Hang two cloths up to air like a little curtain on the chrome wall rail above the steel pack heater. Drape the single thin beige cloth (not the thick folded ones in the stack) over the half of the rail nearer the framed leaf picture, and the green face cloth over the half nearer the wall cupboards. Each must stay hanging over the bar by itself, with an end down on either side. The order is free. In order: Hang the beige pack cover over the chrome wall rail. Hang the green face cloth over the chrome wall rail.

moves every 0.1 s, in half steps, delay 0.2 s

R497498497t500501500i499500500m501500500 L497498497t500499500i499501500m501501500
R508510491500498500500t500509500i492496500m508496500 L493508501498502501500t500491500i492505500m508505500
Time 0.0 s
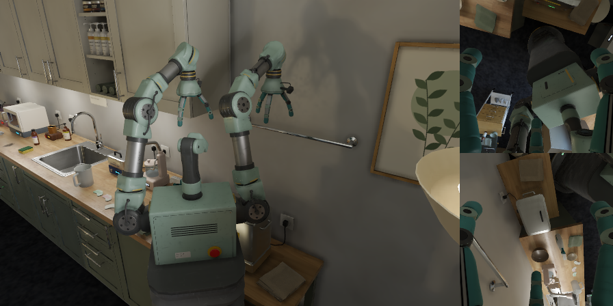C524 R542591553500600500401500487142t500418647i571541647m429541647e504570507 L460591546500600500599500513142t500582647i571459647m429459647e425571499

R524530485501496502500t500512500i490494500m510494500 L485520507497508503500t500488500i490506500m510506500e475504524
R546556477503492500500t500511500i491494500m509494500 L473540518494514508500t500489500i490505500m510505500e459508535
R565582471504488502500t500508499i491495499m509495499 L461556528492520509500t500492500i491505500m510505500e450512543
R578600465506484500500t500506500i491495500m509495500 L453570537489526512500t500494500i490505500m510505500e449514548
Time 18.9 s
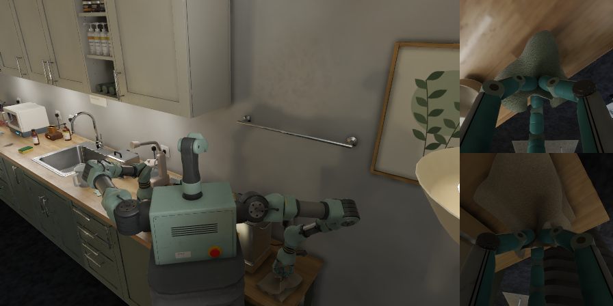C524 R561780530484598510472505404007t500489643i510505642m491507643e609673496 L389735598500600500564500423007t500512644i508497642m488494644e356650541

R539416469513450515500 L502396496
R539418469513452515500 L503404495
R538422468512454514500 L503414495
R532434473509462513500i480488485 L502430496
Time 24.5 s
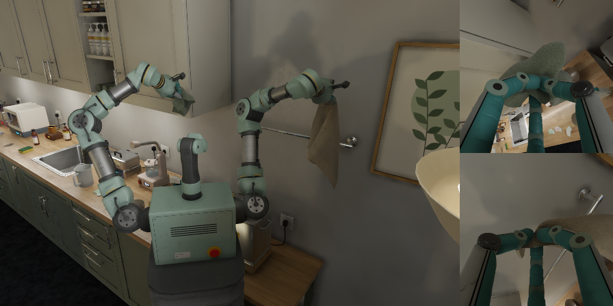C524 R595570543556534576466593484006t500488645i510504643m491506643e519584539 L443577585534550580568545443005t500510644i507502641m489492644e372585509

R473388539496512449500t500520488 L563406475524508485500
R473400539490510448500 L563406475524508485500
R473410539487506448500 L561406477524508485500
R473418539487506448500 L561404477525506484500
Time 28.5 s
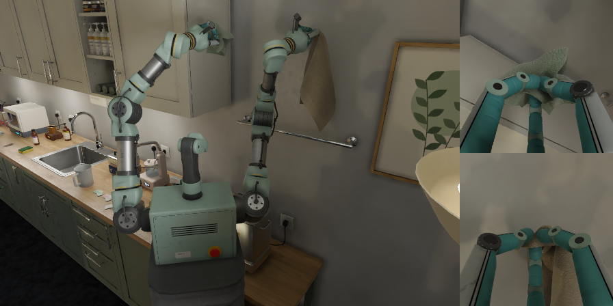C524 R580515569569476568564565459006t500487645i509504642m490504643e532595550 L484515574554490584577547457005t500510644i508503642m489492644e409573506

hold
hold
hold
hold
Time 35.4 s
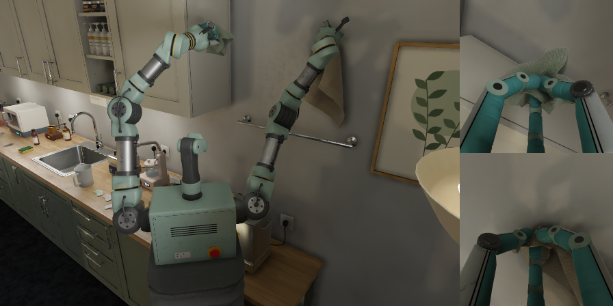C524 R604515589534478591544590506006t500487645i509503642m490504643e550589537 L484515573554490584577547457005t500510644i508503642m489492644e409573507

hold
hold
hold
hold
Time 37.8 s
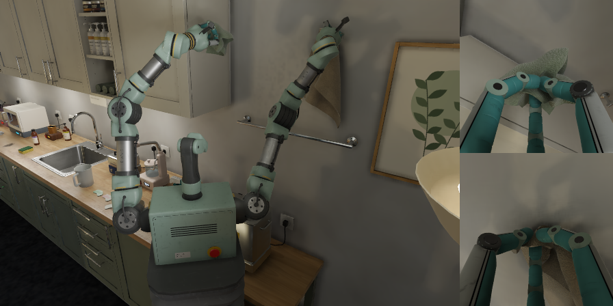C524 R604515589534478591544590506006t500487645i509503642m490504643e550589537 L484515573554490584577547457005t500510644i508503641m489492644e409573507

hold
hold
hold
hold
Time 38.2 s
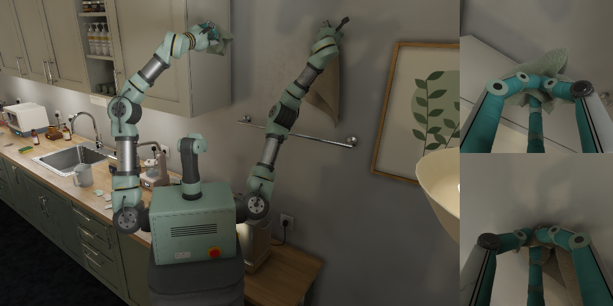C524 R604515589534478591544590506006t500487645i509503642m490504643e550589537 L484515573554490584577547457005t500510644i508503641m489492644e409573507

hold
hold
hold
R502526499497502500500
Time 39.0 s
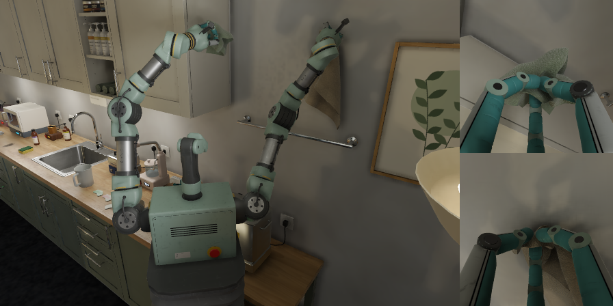C524 R604517589534478591544590505006t500487645i509503642m490504643e550590539 L484515573554490584577547457005t500510644i508503641m489492644e409573507

R500618503485508497500
R498620501485508497500
R500620500485508497500
R500622500483508499500
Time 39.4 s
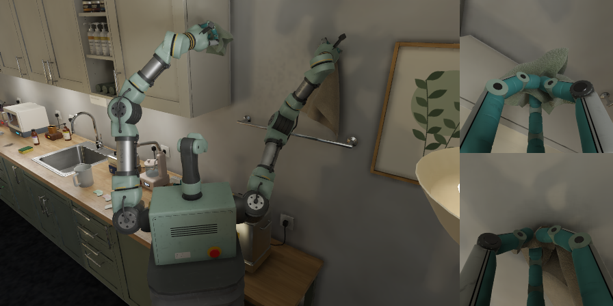C524 R605533589537484591544590498006t500487645i509503642m490504643e552603551 L484515573554490584577547457005t500510644i508503641m489492644e409573507

R501622502483508499500
R501622502483508499500
R498620501483508499500
R500620500480512496500
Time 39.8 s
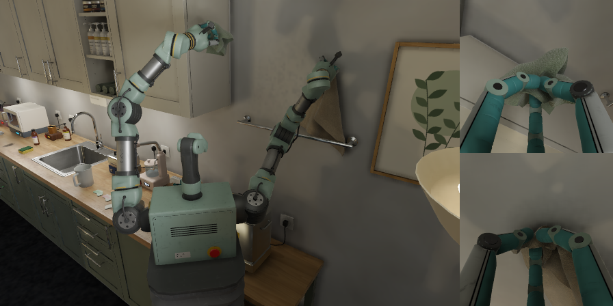C524 R605552589541490591545589489006t500487645i509503642m490504643e556618559 L484515573554490584577547457005t500510644i508503641m489492644e409573507

R498616501479516491500
R496608501476522487500
R494598502472528482500
R491584502471532478500
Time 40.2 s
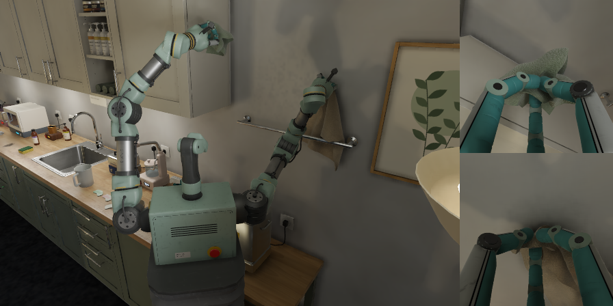C524 R606570589546498589545587479006t500487645i509503642m490504643e562634562 L484515573554490584577547457005t500510644i508503641m489492644e409573507

R490574503468536475500
R488568502470536473500
R488566502468538472500
R490566501468538472500
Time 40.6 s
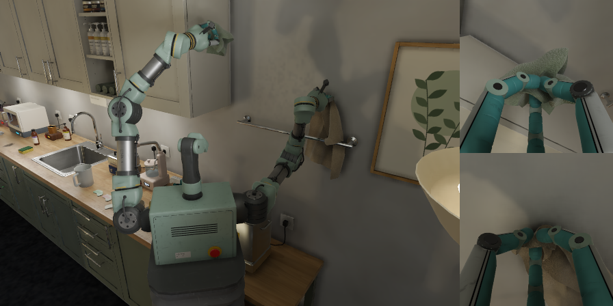C524 R606584589559504580549578460006t500487645i509503642m490504643e567648562 L484515574554490584577547457005t500510644i508503641m489492644e409573507

R490564501470538473500e482572510
R489564499470536473500e478576511
R486562496471536475500
R480560486471536475500
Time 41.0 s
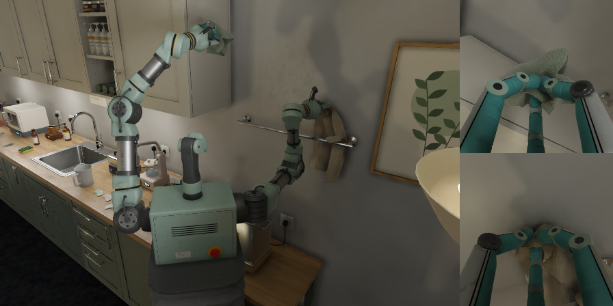C524 R605594589573507568549564441006t500488645i509504643m490504643e569659562 L484515574554490584577547457005t500510644i508503641m489492644e409573506

R472556474472536474500
R460546456476530475500
R448536439482526479500m525487483
R441530427486522480500
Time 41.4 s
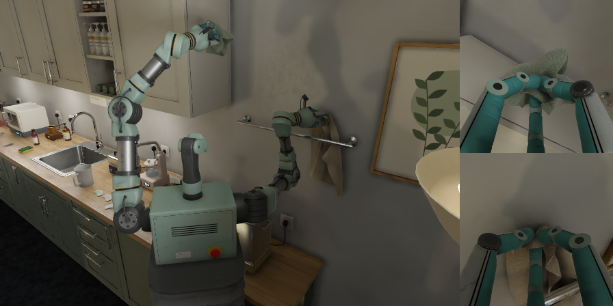C524 R604605588587505550543546422006t500488645i509504643m490504643e565670563 L484516574554490584577547457005t500510644i508503641m489492644e409574506

R438530424486522480500
R439538426486522480500
R446548430485524479500i478488484
R454564440485524479500
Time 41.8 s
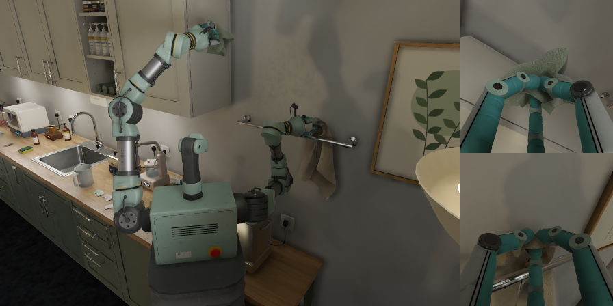C524 R597610580592499540537535414006t500488645i509504643m490504643e557678566 L485515574554490584577547457005t500510644i508503641m489492644e409573506

R463576450485524479500
R472582461485522479500t500521487i478488483e513610441
R478584471486522480500e526608428
R484582482489518483500e535600423
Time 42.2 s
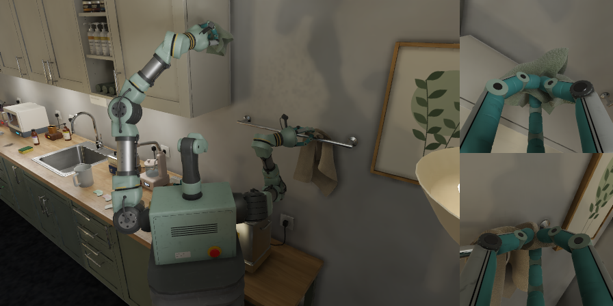C524 R589619569596490528529523407006t500488645i509504643m490504643e552690564 L484515574554490584577547457005t500510644i508503641m489492644e409573506

R491580489490516485500e538588418
R496576498491512489500e539574422
R504572505494510492500
R506568510495510494500
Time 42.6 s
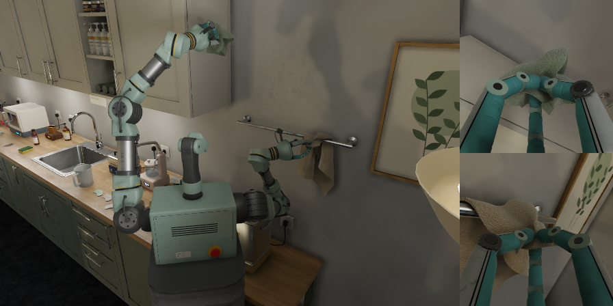C524 R587632566597482519521514403006t500488645i509504643m490504643e556706553 L485515574554490584577547457005t500510644i508503641m489492644e409573506

R509566511495508494500
R509566513495508494500
R509564513495506494500
R509564513495506494500
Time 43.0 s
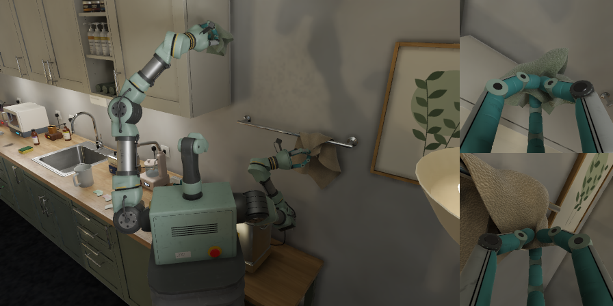C524 R588643567597479514517510402006t500488645i509504643m490504643e562715542 L484515574554490584577547457005t500510644i508503641m489492644e409573506

R509564511495506494500
R509566511495508494500m526487482
R509564511495508494500
R508562512495508494500e521514456
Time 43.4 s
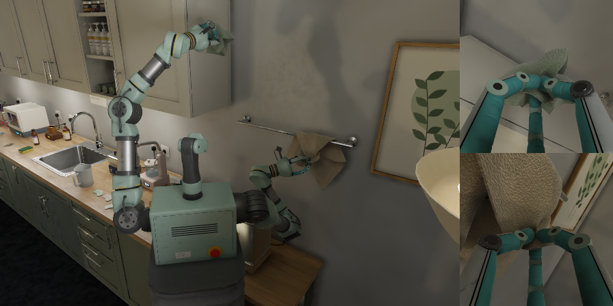C524 R589653569596476512514507401006t500488645i509504643m490504643e566720532 L485515574554490584577547457005t500510644i508503641m489492644e409573506

R508554512e519508463
R505538506497504497500e515504474
Re507502486
R499506498
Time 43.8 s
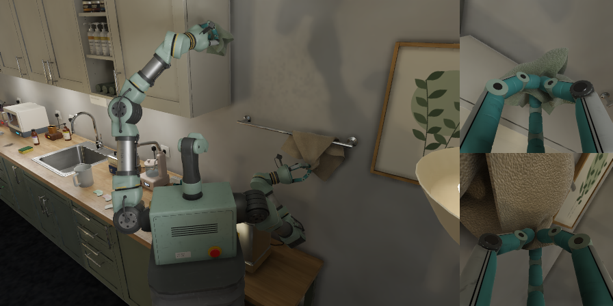C524 R591663572596473508510504401006t500489645i509504644m490504644e569723525 L485515574554490584577547457005t500510644i508503641m489492644e409573506

hold
hold
hold
hold
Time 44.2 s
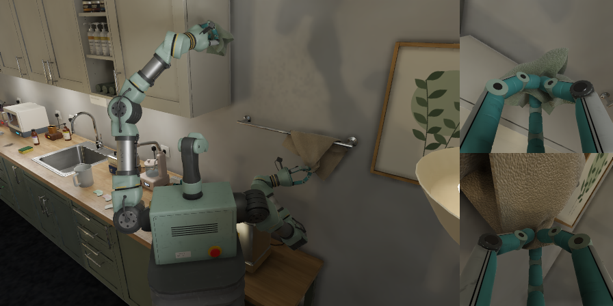C524 R591666572596472508509503400006t500489645i509504644m489504644e570724523 L485515574554490584577547457005t500510644i508503641m489492644e409573507

hold
R499496498500500497500
hold
R499496498
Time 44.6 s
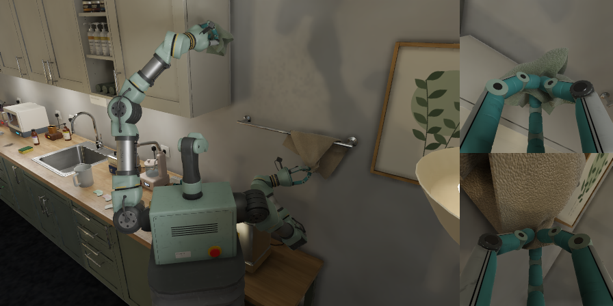C524 R591666572596473508509503400006t500489645i509504644m489504644e570724523 L484515574554490584577547457005t500510644i508503641m489492644e409573507

R499498498500500500500
hold
hold
hold
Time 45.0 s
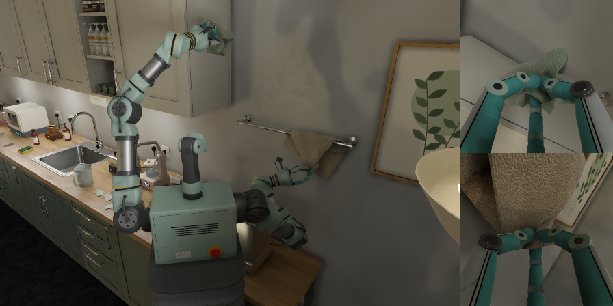C524 R592666572596471508509503400006t500489645i509504644m490504644e570723523 L485515574554490584577547457005t500510644i508503641m489492644e409573507

R497496497
hold
hold
hold
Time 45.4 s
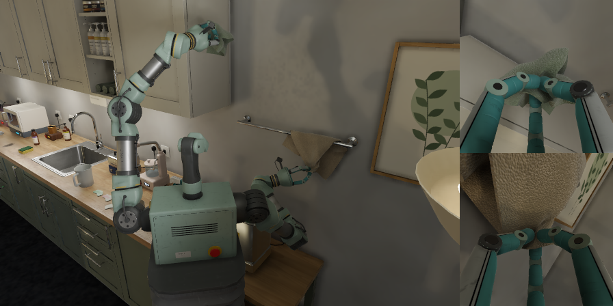C524 R592666573596472508509503400006t500489645i509504644m490504644e570723523 L484515574554490584577547457005t500510644i508503641m489492644e409573507

hold
hold
hold
hold
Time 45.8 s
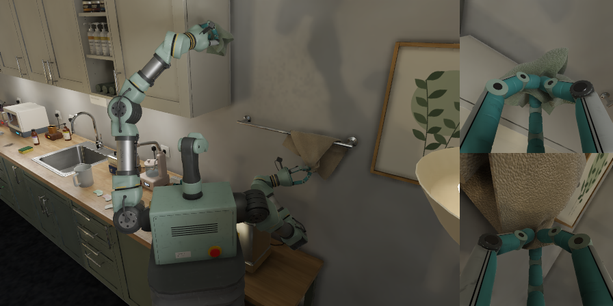C524 R592666573596472508509503400006t500489645i509504644m490504644e570723523 L484515574554490584577547457005t500510644i508503641m489492644e409573506

hold
hold
hold
hold
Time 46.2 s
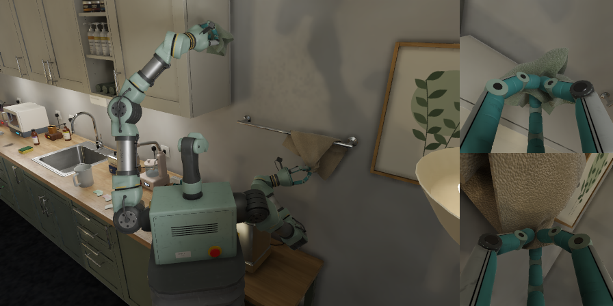C524 R592666573596472508509503400006t500489645i509504644m490504644e570723523 L484515574554490584577547457005t500510644i508503641m489492644e409573507

hold
hold
R497508497
R497518497
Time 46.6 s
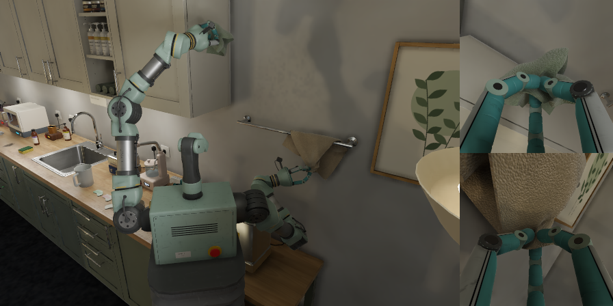C524 R592666573596472508509503400006t500489645i509504644m490504644e570723523 L484515574554490584577547457005t500510644i508503641m489492644e409573507

R497528497
R497530497t500520488m525487482
R497522497t500511493i487493490m516492490
Rt500492500i506504500m497503500
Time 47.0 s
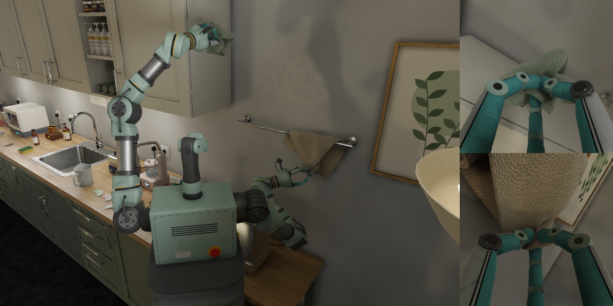C524 R592668573596472508509503400006t500489645i509504644m490504644e570724522 L484515574554490584577547457005t500510644i508503641m489492644e409573507

Rt500479502i519512503m483512503
Rt500478502i521514504m481513503
Rt500484501m484511502
Rt500495500i507504501m493504501
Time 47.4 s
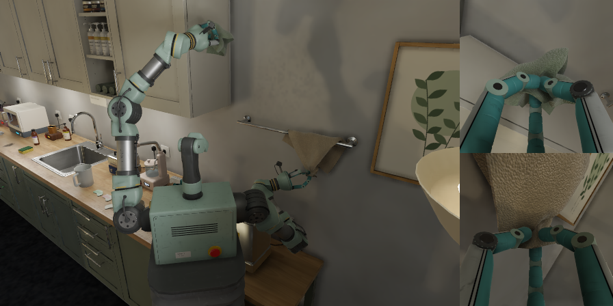C524 R592672573596472508509503400020t500480645i515508644m485508644e570725520 L485515574554490584577547457005t500510644i508503641m489492644e409573507

R499496496m498501500
R495496494t500496500i504502500m496502500
R476502487t500489500i510506500m490505500 L497500497499500498500
R448506476m491505500 L497504497498500494500
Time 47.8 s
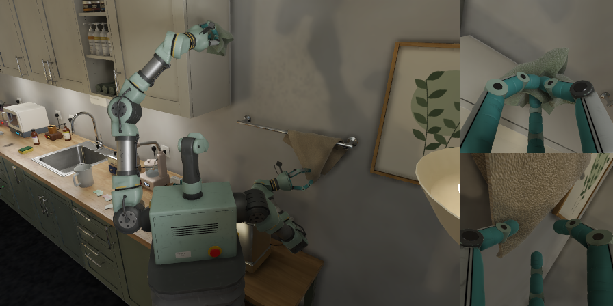C524 R591672573596472508509503400053t500465647i530517647m470517647e570725520 L484515574554490584577547457005t500510644i508503641m489492644e409573507

R413510466506496498500 L499508498494500490500
R388506461512490498500 L497510500491500487500
R385496467522482495500 L498514501487500482500
R396482476529474494500e452520509 L500518503486502480500
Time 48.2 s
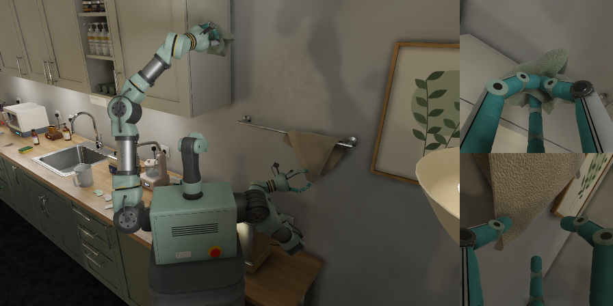C524 R586673570596472508509503400073t500455647i539522647m462522647e564729520 L485516574553490584578545456005t500510644i508503641m489492644e408573507

R416472488535470491500e485502516 L503520503483502477500
R431466496539466490500 L504522505483500477500
R440464501539466490500 L504522505482500476500
R443462504539466490500 L504522505482500476500
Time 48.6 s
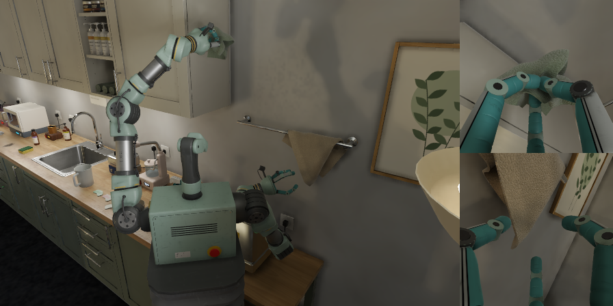C524 R569671567593468515521515403075t500455647i539523647m461522647e555734520 L485519575553491584581534453005t500510644i508503641m490492644e407574508

R444460503539466490500 L501522504481500474500
R444460505539466490500 L500522503482500476500i478505485
R444460505539464490500 L498524504481500474500
R444460505540464492500 L501524504482500476500
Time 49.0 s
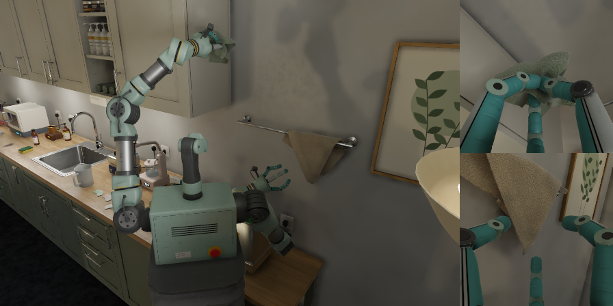C524 R562667567589461523536531412075t500455647i539523647m461522647e556732524 L486522576552492585585521451005t500510644i508503641m490491644e407574509

R444458505539464493500 L502524506482500476500
R443454507539464493500 L504524505482500476500t500482489
R441450508539464493500 L504522505481500474500e495504507
R440448509537464494500 L501522504481500474500
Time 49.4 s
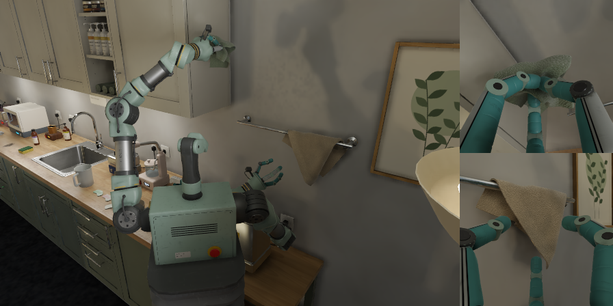C524 R553661569582451530553546429075t500455647i539523647m461522647e558728529 L486526577551494586586504450005t500509644i508503641m491491644e406575510

R438442511537462494500 L501522504482500476500
R437438512536462496500e496446566 L500522503482500476500
R435430513536460499500 L500520503485500479500i477505485m523518481
R433422517534460500500 L500518503486500480500
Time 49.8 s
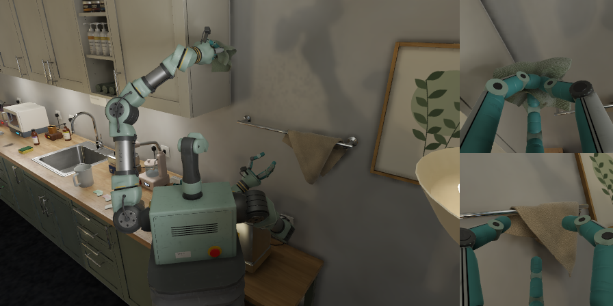C524 R543653571574442535567557453075t500455647i539523647m461522647e558722536 L487531579550496587586486450005t500509644i508503641m491490644e405575511

R430412520534458503500 L500512503487500485500
R429402521531458505500 L500510500490500488500
R426390524528456508500 L499506498492502491500
R423380526526456509500e443394593 L497504497496500493500
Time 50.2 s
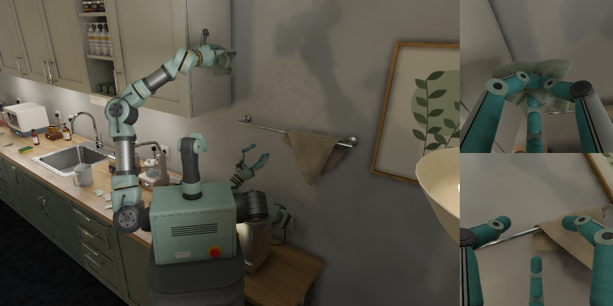C524 R533642574566435538574564480075t500455647i539523647m461522647e555713548 L488534580549498587583473452005t500509644i508503641m492490644e404576512

R421374528525454510500e440380590 L496502495498500494500
R420370526522454510500
R421370528522452510500
R421370528522452510500
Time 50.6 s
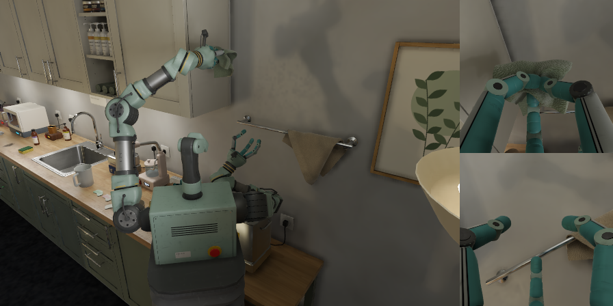C524 R524627578561433542573568503075t500455647i539523647m461522647e546699562 L488535580550499587582468453005t500509644i508503641m492490644e404577512

R421370528523452512500
R424370528523454512500e465346535
R426374527522454510500
R430380526519456510500
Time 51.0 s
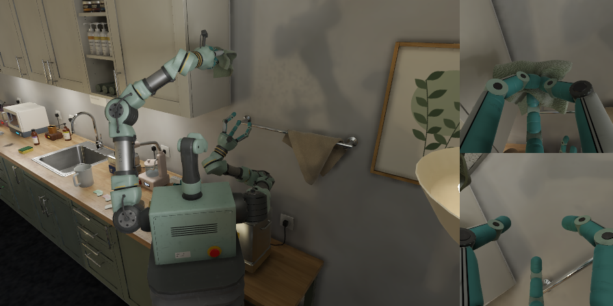C524 R511608583554431548565570528075t500455647i539523647m461523647e537679572 L488536580550499587582467453005t500509644i508503641m492490644e404577512

R440400519518462509500
R453422516514472507500
R470450507508482503500
R484472503504490502500 L500498497
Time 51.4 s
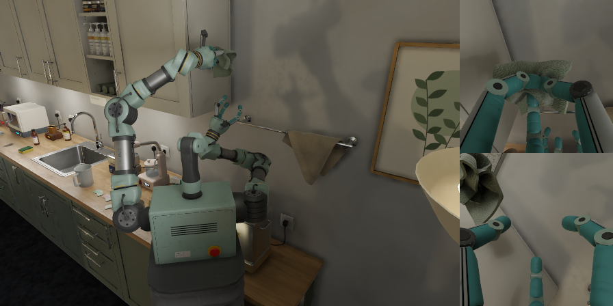C524 R499587588546428552549569552075t500455647i539523647m461523647e533657575 L488535580550499587582467453005t500509644i508503641m492490644e404576512

hold
hold
hold
hold
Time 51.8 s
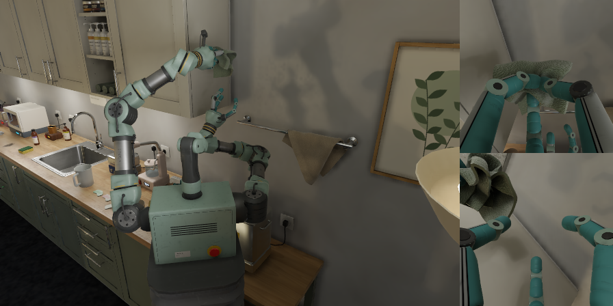C524 R495581590543427553544568559075t500455647i539523647m461523647e532649575 L488535580550499587582467453005t500509644i508503641m492490644e404576513

hold
hold
hold
R499498493 L500496494
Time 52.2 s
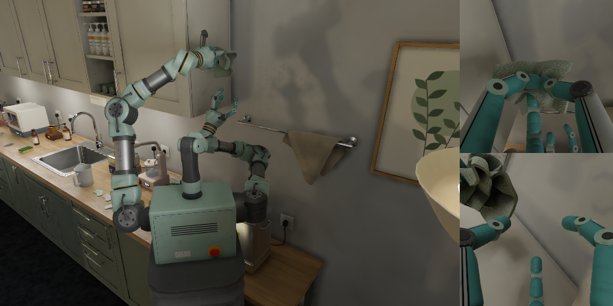C524 R495581590543427553544568559075t500455647i539523647m461523647e532649575 L488536580550499587582467453005t500509644i508503641m492490644e404576513

hold
hold
hold
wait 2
R492490499497506497500t500503500i498499500m502499500
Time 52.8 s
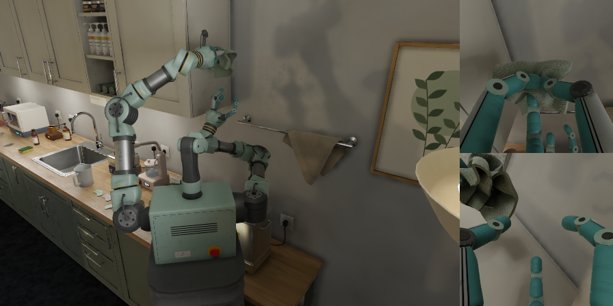C524 R495581590543427553544568559075t500455647i539523647m461523647e532649575 L488535580550499587582467453005t500509644i508503641m492490644e404576512

R483484501495514491500t500505500i495497500m504498500
R473472505491526487500t500505500
R462464508489534481500t500505500i495497500m504498500 L497498497
R457458511486540478500t500504500i496498500m504497500e460468500
R454456513485544476500t500507499i491495498m508495498e459464498
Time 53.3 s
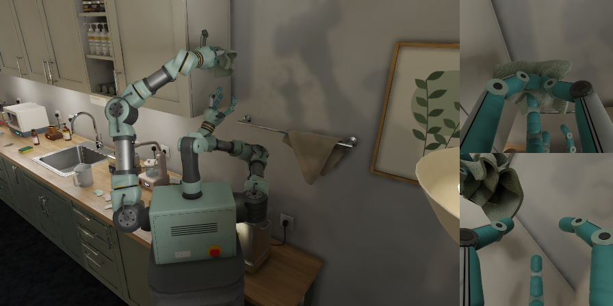C524 R493579590544427551551568553066t500459647i535520647m464521647e530648575 L488535580550499587582467453005t500509644i508503641m492490644e404576512

R454454513484544475500t500502500i498499500m502499500e462458496
R455454512484544475500
R462448511485542476500
R472442511486540478500t500499500
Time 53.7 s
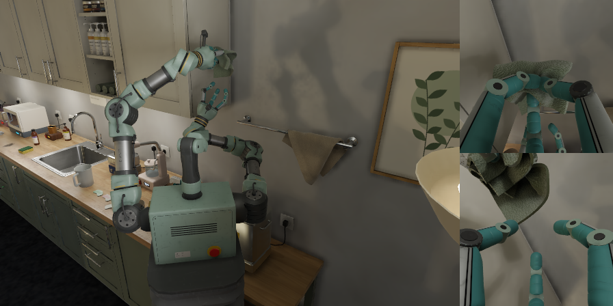C524 R486573593546425547569564534055t500464646i530517646m469518646e524643575 L488535580550499587582467453005t500509644i508503641m492490644e404576512

R491440508490530482500
R510440505494520487500
R524446503
R530452501e529460488
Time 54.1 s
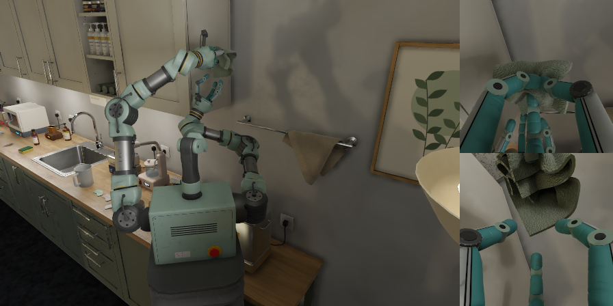C524 R482566595547423543580558516057t500463647i531518647m468519647e519637574 L488535580550499587582467453005t500509644i508503641m492490644e404576512

R523466499e523470491
hold
hold
Rt500504500i496497500m504498500
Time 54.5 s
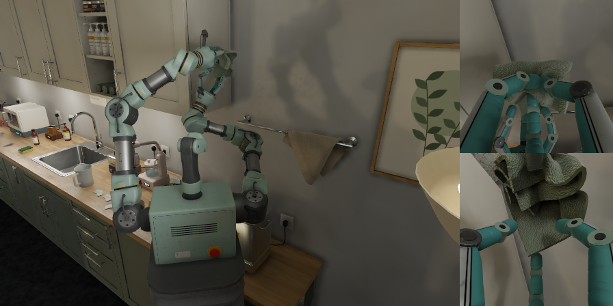C524 R486558596546422542582555512058t500463647i531518647m468519647e523630572 L488535580550499587582467453005t500509644i508503641m492490644e404576512

Rt500512500i489494500m510494500
Rt500512500i489494500m510494500
Rt500512500i489494500m511494500
Rt500512500i490494500m511494500
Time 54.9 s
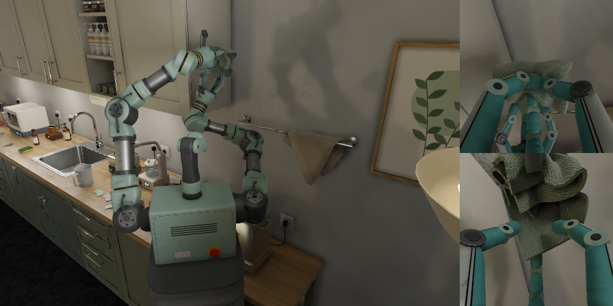C524 R486557596546422542582555512049t500468647i528516647m471517647e524629572 L488535580550499587582467453005t500509644i508503641m492490644e404576512

Rt500505500i495497500m507496500
Rt500505500i495497500m505497500
Rt500503499i495497498m504497498
Rt500509496i488493493m511494494
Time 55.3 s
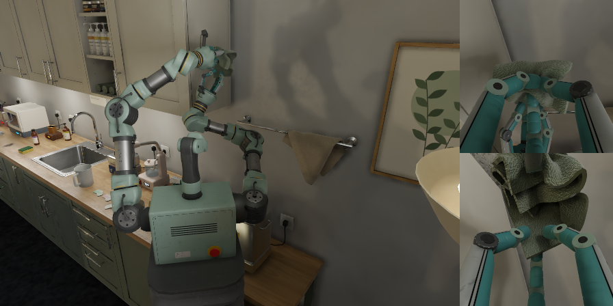C524 R486557596546422542582555512021t500482647i516509647m484510647e524629572 L488535580550499587582467453005t500509644i508503641m492490644e404576512

Rt500503499i496497498m504498498
Rt500504499i495497498m505497498
Rt500505498i492496497m507496497
Rt500508496i489494494m511494494
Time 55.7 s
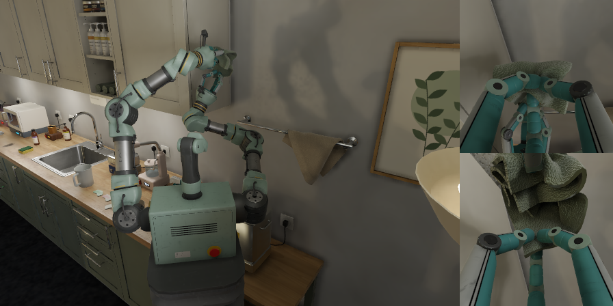C524 R486557596546422542582555512005t500489645i508504644m491505644e524629572 L488535580550499587582467453005t500509644i508503641m492490644e404576512

Rt500515492i481489487m519489487
Rt500519488i476487481m524486481
Rt500519488m524486481
Rt500519488i476487481
hold
Rm524486481
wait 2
R500506484498496507500 L500504497495500504500
R502516472499490514500 L500512497492500506500
R504528452499484524500 L502524499486500512500
R506538439500478531500 L501532502482500516500
